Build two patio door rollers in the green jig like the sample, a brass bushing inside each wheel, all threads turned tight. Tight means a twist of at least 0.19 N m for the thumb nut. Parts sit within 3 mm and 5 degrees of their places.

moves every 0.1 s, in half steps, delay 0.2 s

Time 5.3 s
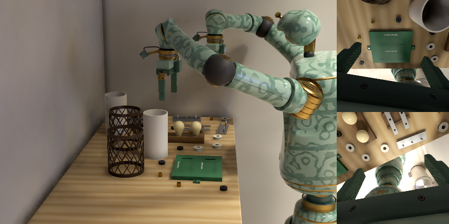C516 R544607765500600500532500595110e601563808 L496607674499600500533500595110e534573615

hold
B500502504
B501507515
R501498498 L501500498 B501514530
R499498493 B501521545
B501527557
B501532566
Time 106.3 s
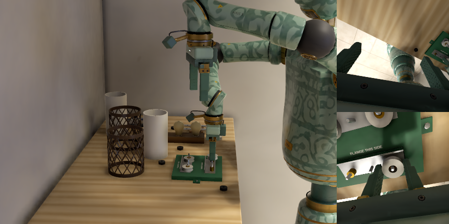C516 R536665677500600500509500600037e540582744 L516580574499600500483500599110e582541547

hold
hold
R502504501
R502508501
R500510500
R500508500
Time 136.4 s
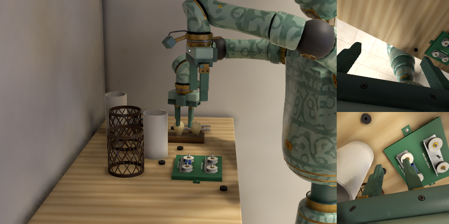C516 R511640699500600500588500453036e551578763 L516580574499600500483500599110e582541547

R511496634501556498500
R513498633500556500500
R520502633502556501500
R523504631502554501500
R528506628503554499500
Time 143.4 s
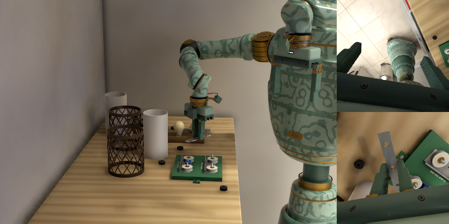C516 R525656701500600500568500427018e519584771 L578580570499600500436500577110e649541579

R483500409500444500500
R481498395500430500500
R481498395499426502500
R484502412497438501500
R489508436497458501500
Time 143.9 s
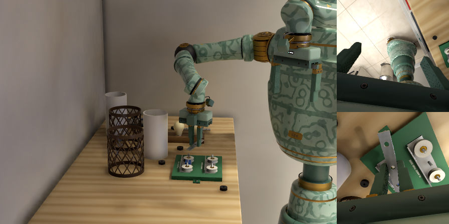C516 R520656676500600501596500474018e513585748 L578580569499600499436500577110e649541579

R493516462500476500500
R497520481500488500500
R499514493
hold
hold
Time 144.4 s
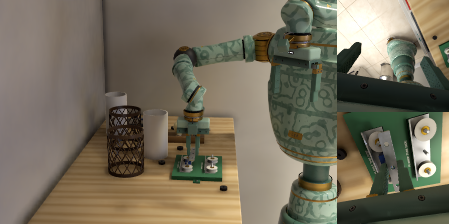C516 R518659668500600500599500490018e513587738 L578580570499600500436500577110e649541579

hold
R499500502
R495502502500498500500
R490502502
R488502501
R490504502499500502500
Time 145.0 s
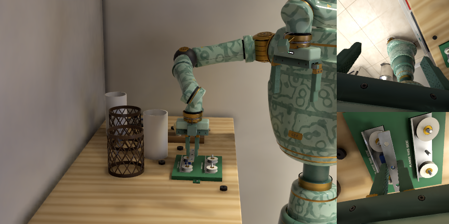C516 R517660669500600500600500490018e513587739 L578580570499600500436500577110e649541579

R490504502
R490502502
R492504503
R495508502
R499510502
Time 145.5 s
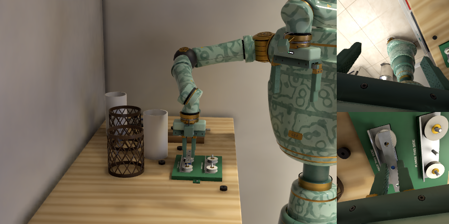C516 R514661669500600500600500490018e513587739 L578580570499600500436500577110e649541579

R502508501
R502506501
R500506500
R500508500
R502508501
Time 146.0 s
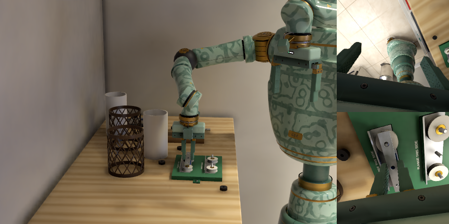C516 R514663669499600500600501490018e513588739 L578580570499600500436500577110e649541579

R502508501
hold
R500502500
hold
hold
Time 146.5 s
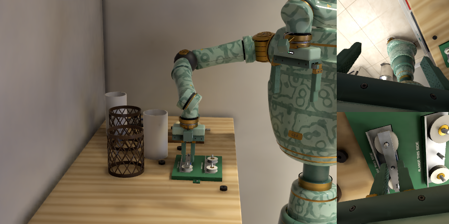C516 R514665669499600500600501490018e513589738 L578580570499600500436500577110e649541579

R502500501500498500510
R502500501500498500506
hold
hold
R500494500
R500476500
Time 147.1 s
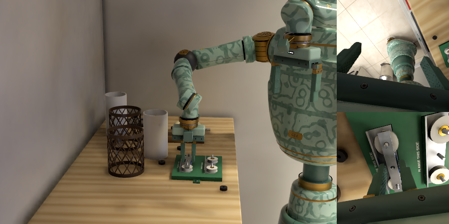C516 R514665669499600500600500491024e513589738 L578580570499600500436500577110e649541579

R501450507500502500516
R502418525500506500500
R505402553501510498500
R507414588501516498500
R507438617502520496500
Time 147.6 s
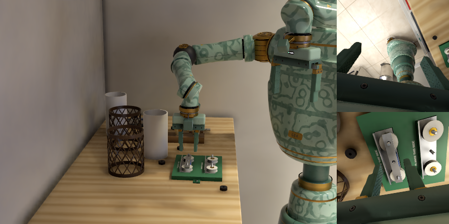C516 R515648676500600500599500486040e512582745 L578580569499600500436500577110e649541579

R506464634502524496500
R507478638502528495500
R503486641504530495500
R499490642504532495500
R492494641504534495500
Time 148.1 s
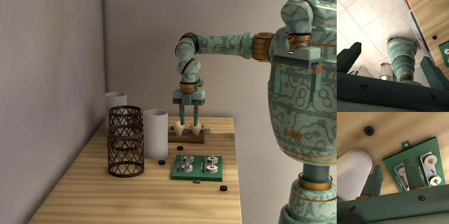C516 R516640710503600500593498464040e522577778 L578580570499600500436500577110e649541579

R488496641504534495500
R483496641505534493500
R480496640505536493500
R476498638506536496500e584500561
R472502638506536496500e574506546
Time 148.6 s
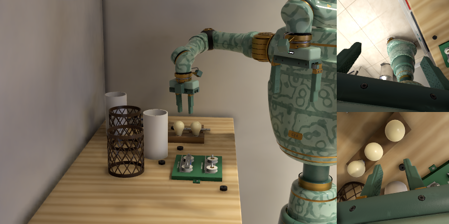C516 R512639746508600501577494437040e545575804 L578580570499600500436500577110e649541579

R469504639506536496500
R465504638508536497500
R462504636508534497500
R455506636508534497500e513496506
R450508633508532497500e495502498
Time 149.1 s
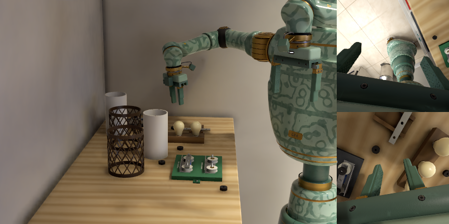C516 R504640777512599502556495418040e559575812 L578580570499600500436500577110e649541579

R446512631508530497500e478502490
R446522627508526497500e460502482
R450536622507524499500e451508476
R461564607507520499500
R474584589507516499500
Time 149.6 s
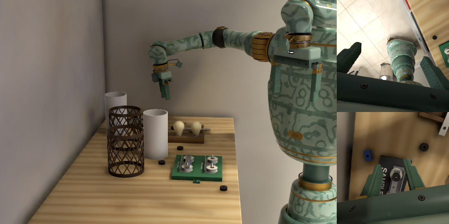C516 R490647812516599503532497405040e553575809 L578580570499600499436500577110e649540579

R487576555504510502500
R498556530503504503500
R503530512
hold
R499500502502500501500
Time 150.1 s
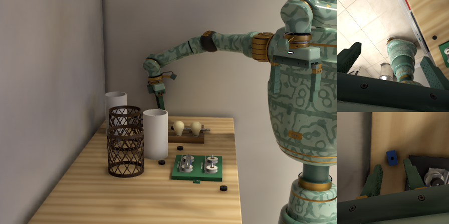C516 R488662821517598504526499403040e543579802 L578580570499600500436500577110e649541579

hold
R500504500
R504526502
R508544501500502500500
R505544502
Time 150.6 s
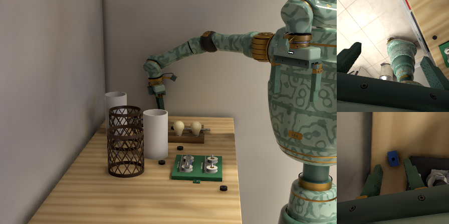C516 R488664822517598504526500403040e542579801 L578580570499600500436500577110e649541579

R504530502
R504516502
R504508500500500500471
hold
R500500500
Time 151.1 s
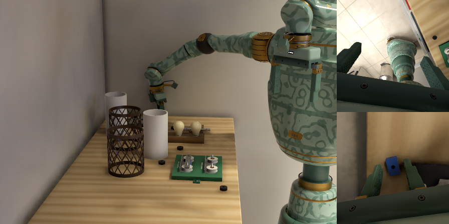C516 R489672822517598504525500403019e538580798 L578580570499600500436500577110e649541579

hold
R500496500
R496476498
R493452490
R491422465
R490404439
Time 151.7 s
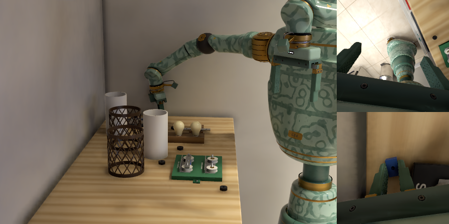C516 R488669821517598504525500403020e541579800 L578580570499600500436500577110e649541579

R493412407
R499438384
R506462367
R511478361
R517488359
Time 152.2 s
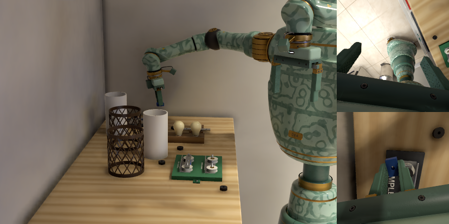C516 R487649797517599505525501403020e547576805 L578580570499600500436500577110e649541579

R521492358
R527494359
R532494359498500499500
R537496361497492501500
R541498363497484501500
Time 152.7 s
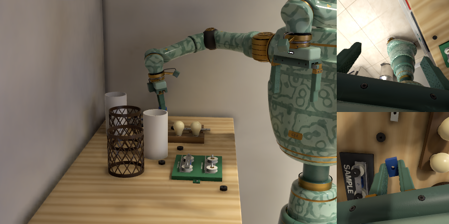C516 R493646761517598505525501403020e541576800 L578580570499600500436500577110e649541579

R542500365497470501500
R546502365497458501500
R548502366497450501500e442506428
R551502370497444501500e441500417
R554504373497440501500e444504405
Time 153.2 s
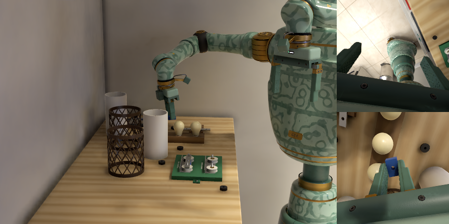C516 R502646730513599508548501412020e527578786 L578580570499600499436500577110e649541579

R558506375498438499500e448506396
R561508376500438500500e453508383
R566510380500440500500
R570512380501442498500
R571518385502446496500
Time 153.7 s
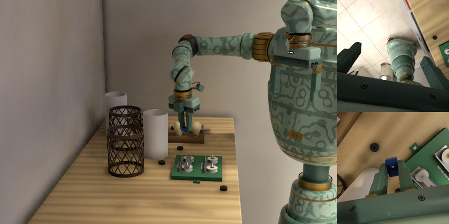C516 R518648694506599514589501454020e514579758 L578580570499600499436500577110e648541579

R570530391501454498500
R564542404501464498500
R544548436501478498500
R521542468
R507526490
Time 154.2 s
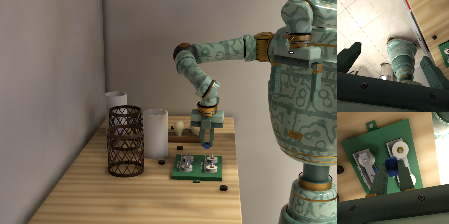C516 R534655670502598518599500488020e514584726 L578580569499600500436500577110e648541579

hold
R499500502
hold
hold
R500500500500498500500
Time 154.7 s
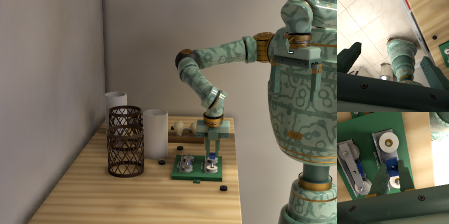C516 R535660667502598517599500490020e514587725 L578580570499600500436500577110e649541579

R500502500
R500506500
R502510501
R502512501
R502512501
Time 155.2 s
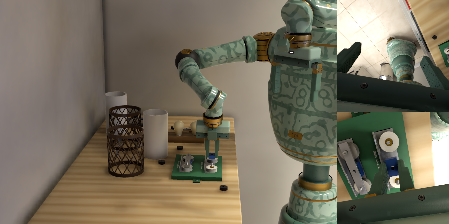C516 R535661667502598517600500491020e514587725 L578580570499600500436500577110e649541579

R500510500
R500506500
R501506503
R501506503
R502506501
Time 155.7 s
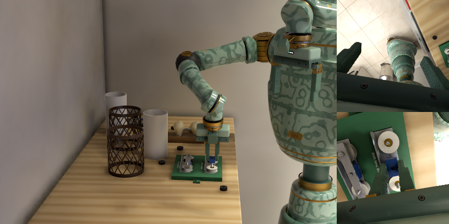C516 R535663667502598517600500491020e515589724 L578580570499600500436500577110e649541579

R500506500
R500506500
R500508500
R502508501
R502510501
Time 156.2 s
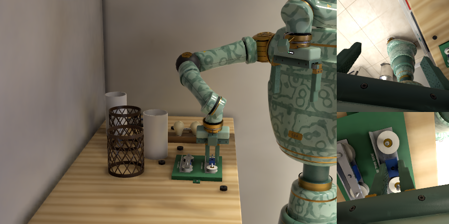C516 R535665667502598517600500491020e515590724 L578580570499600500436500577110e649541579

R502510501
R500508500
R500504500
R500500500
hold
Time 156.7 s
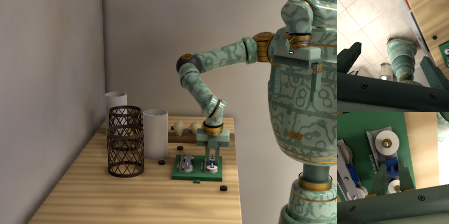C516 R535667667502598518600500491020e515591724 L578580570499600500436500577110e649541579

hold
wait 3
R501500503500500500510
R499500502500500500504
R500498500
R501488498
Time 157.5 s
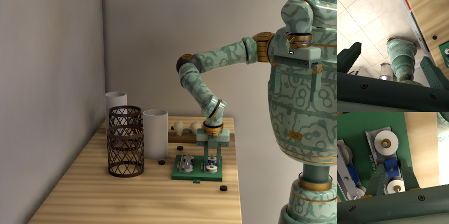C516 R535667667502598518600500491023e515591724 L578580570499600500436500577110e649541579

R502476496
R500466496
R501464494
R500476496
hold
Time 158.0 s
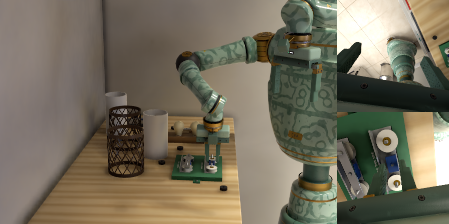C516 R535661666502598517600500491024e515587724 L578580570499600500436500577110e649541579

hold
hold
Re502520505
Re505542513
Re509554515
Re511552514
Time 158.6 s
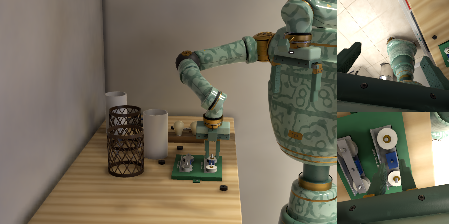C516 R535660666502598517600500491024e515591725 L578580570499600500436500577110e649541579

Re513550510
hold
Re505516502
hold
hold
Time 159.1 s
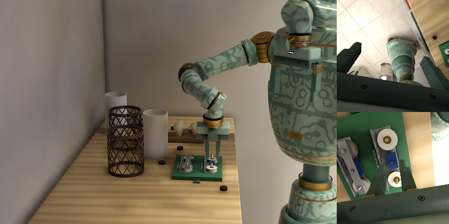C516 R535660666502598517600500491024e517601727 L578580570499600500436500577110e649541579

hold
R499478502499500502513
R497452507499504502500
R490424528498514504500
R478414554498524504500
R465426583498534505500
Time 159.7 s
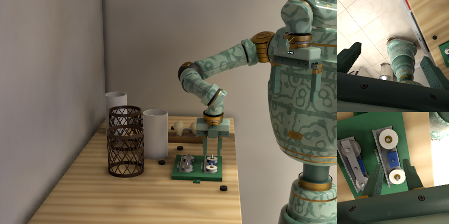C516 R534652668501599517599501486037e516596730 L578580569499600500436500577110e649541579

R457450603498542505500
R456472618497548507500
R460484625495550507500
R468490628495554507500
R476492629495556507500
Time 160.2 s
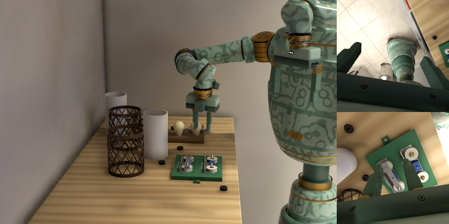C516 R524640694501599512587505451037e516589760 L578580570499600500436500577110e649541579

R482496630497558507500
R486498631496558505500
R492500632496558505500
R499502631496556505500
R506508630496554505500
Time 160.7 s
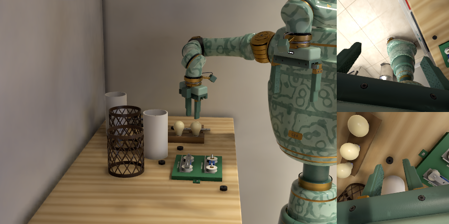C516 R519639725501600507555505417037e534576795 L578580570499600500436500577110e649541579

R513512628495554502500
R520518627495550502500e618438554
R525530621497544503500e606458538
R524558600497538503500e573482523
R517580575497530501500e532502512
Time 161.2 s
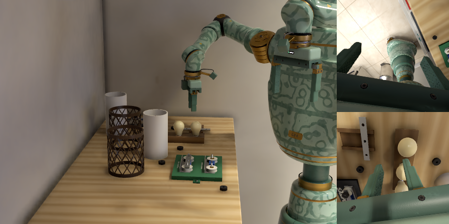C516 R523644761500600501507501400037e564559812 L578580570499600500436500577110e649541579

R510578546498518499500e502516505
R504558521500508500500
R500530504
hold
hold
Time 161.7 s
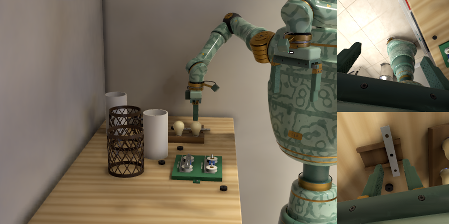C516 R526660771500600499491499400037e566561813 L578580570499600500436500577110e649541579

hold
R504524502
R508548501500502500500
R506548501
R502532501
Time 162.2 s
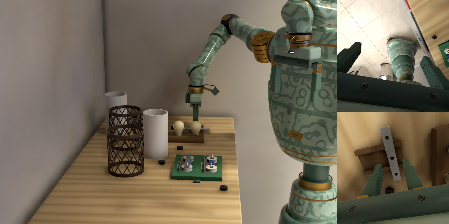C516 R526665772500600500491500400037e563563813 L578580570499600500436500577110e649541579

R500518500
R502508501500500500473
R500502500
hold
hold
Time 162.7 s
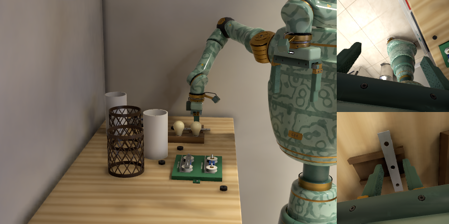C516 R526670772500600500491500400017e561565812 L578580570499600500436500577110e649541579

R500496500
R500480500500498500500
R501456498500494500500
R500422489500476500500
R495398476500456500500e535462505
R491396452501436498500e515472500
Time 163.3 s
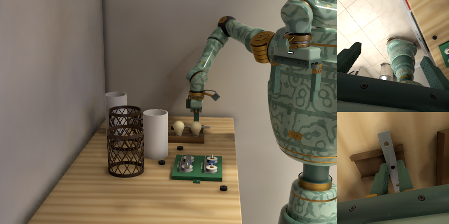C516 R526664771500600500494500400018e565561813 L578580570499600500436500577110e649541579

R486410428501424498500
R482438407501416498500
R481464395500414500500
R484480388498412499500
R489488386498414499500
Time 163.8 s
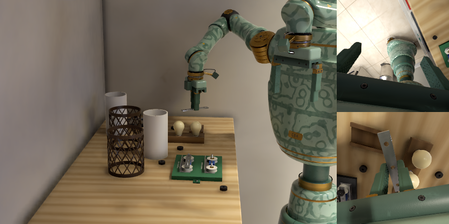C516 R523641752500600501560501420018e557559809 L578580570499600499436500577110e649541579

R496492380498418499500
R503494374500422500500
R509498371500434500500
R515500371500452500500e414592392
R522502372498474499500
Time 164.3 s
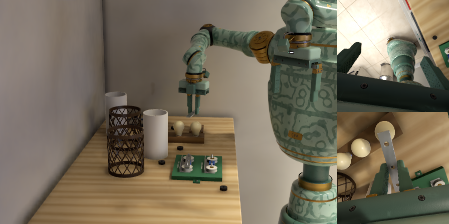C516 R522639721500600501598500479018e532580792 L578580570499600499436500577110e649541579

R528502372
R538508375
R543512377
R547522383
R550534391e492532379
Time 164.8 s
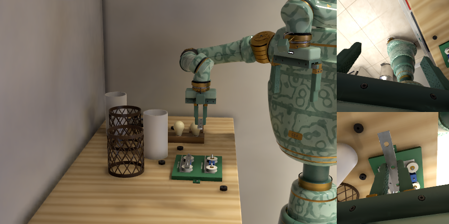C516 R529641691500600500600500491018e517596758 L578580570499600499436500577110e649541579

R547560409e502528402
R534580432e508526432
R519576462e509522465
R508558486e506514487
R503532499
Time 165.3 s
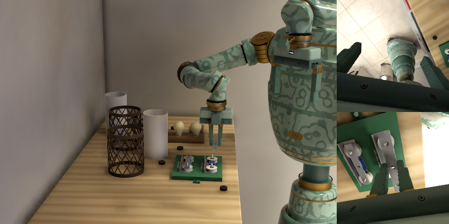C516 R539656667500600501600500491018e517603735 L578580569499600500436500577110e649541579

R501512503
hold
hold
hold
R496500500
